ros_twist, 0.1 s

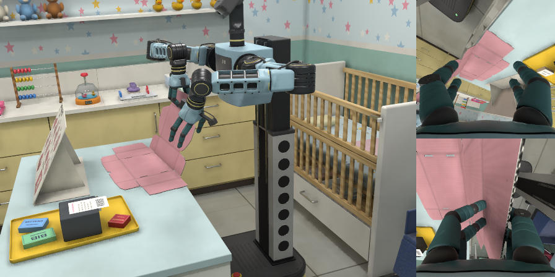R 308 -10 1051, 1 0 -100, -99 -14 -1, 0, tips 19 -5 128, 19 9 128, -19 9 128, -19 -5 129. L 380 332 1038, 17 -47 -86, 78 60 -17, 92, tips 18 55 131, 19 -54 131, -19 -55 131, -19 54 132. Base. Camera 701 1657 1481, -27 -91 -32, -95 31 -5

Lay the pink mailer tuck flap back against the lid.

right_twist: {linear: {x: -0.059, y: -0.176, z: 0.001}, angular: {x: -0.01, y: 0.02, z: 0.84}}
right_gripper: {position: 0.000}
right_thumb: {thumb_x: 0.000, thumb_y: 0.000, thumb_z: 0.000}
right_index: {index_x: 0.000, index_y: 0.000, index_z: 0.000}
right_middle: {middle_x: 0.000, middle_y: 0.000, middle_z: 0.000}
right_ring: {ring_x: 0.000, ring_y: 0.000, ring_z: 0.000}
left_twist: {linear: {x: 0.000, y: 0.000, z: 0.000}, angular: {x: 0.00, y: 0.00, z: 0.00}}
left_gripper: {position: 0.093}
left_thumb: {thumb_x: 0.000, thumb_y: 0.000, thumb_z: 0.000}
left_index: {index_x: 0.000, index_y: 0.000, index_z: 0.000}
left_middle: {middle_x: 0.000, middle_y: 0.000, middle_z: 0.000}
left_ring: {ring_x: 0.000, ring_y: 0.000, ring_z: 0.000}
cmd_vel: {linear: {x: 0.000, y: 0.000}, angular: {z: 0.00}}
